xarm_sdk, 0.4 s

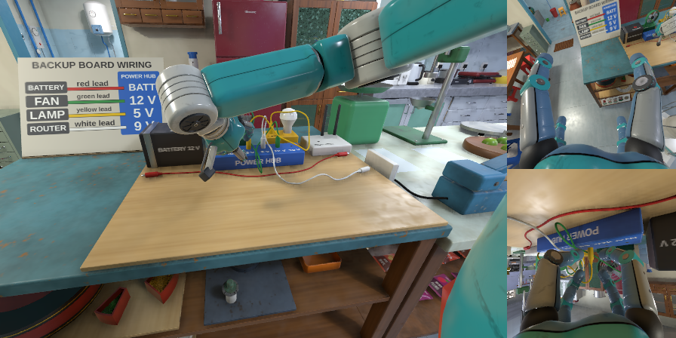R 501 -357 91, 39 -71 -59, 79 -6 60, 34, tips 0 -24 123, 23 0 123, 0 24 123, -24 0 123. L 341 368 429, 72 -48 -50, -29 -86 42, 126, tips 0 73 123, 73 0 123, 0 -73 123, -73 0 123. Base. Head -44 28. Camera 142 -63 270, 64 -61 -47, -69 -72 0
right.set_servo_cartesian([501.2, -356.8, 91.0, 134.1, 32.7, 56.3])
right.set_gripper_position(231)
right.move_thumb(0.0, -24.0, 123.4)
right.move_index(23.4, 0.0, 122.9)
right.move_middle(0.0, 23.6, 122.9)
right.move_ring(-23.9, 0.0, 123.0)
left.set_servo_cartesian([341.0, 367.7, 429.3, 139.9, -49.2, 14.1])
left.set_gripper_position(850)
left.move_thumb(0.0, 72.7, 123.1)
left.move_index(72.8, 0.0, 123.1)
left.move_middle(0.0, -72.8, 123.1)
left.move_ring(-72.8, 0.0, 123.1)
base.move(0.0, 0.0, 0.0)
head.move(-44.0, 28.0)

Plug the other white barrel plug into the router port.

right.set_servo_cartesian([494.6, -364.4, 91.1, 136.7, 31.7, 62.0])
right.set_gripper_position(230)
right.move_index(23.3, 0.0, 123.0)
right.move_middle(0.0, 23.3, 122.9)
right.move_ring(-23.3, 0.0, 123.1)
left.set_servo_cartesian([340.9, 367.7, 429.3, 139.9, -49.2, 14.1])
head.move(-43.8, 28.0)
